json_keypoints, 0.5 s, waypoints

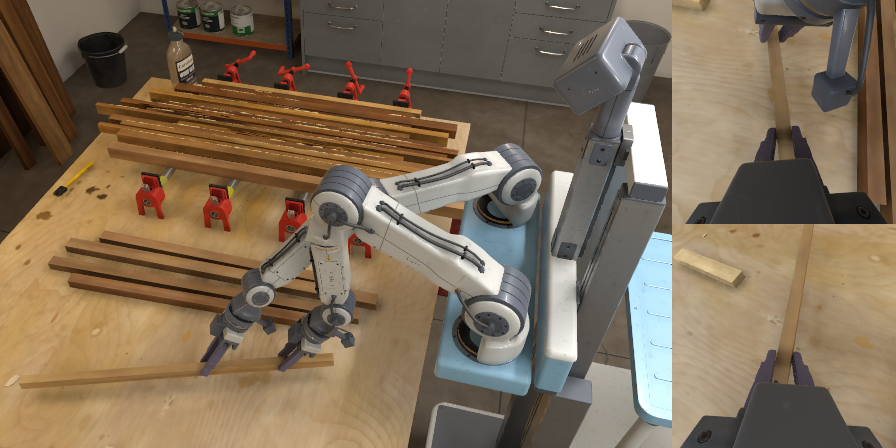R 865 233 66, 45 37 -81, 43 -89 -16, 23. L 701 176 65, 51 8 -86, 30 -95 9, 22. Camera 367 973 1297, 19 -70 -69, -97 -26 0
{"right": {"points": [810.8, 189.0, 163.0, 855.8, 252.4, 69.1, 874.6, 214.0, 62.2]}, "left": {"points": [639.3, 166.4, 167.5, 706.8, 156.0, 66.6, 694.3, 195.6, 62.8]}}

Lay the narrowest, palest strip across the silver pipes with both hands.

{"right": {"points": [852.3, 6.8, 242.2, 907.0, 55.9, 146.8, 914.0, 37.0, 143.3]}, "left": {"points": [676.7, 9.1, 244.3, 741.1, -1.3, 143.0, 737.7, 18.7, 140.9]}}
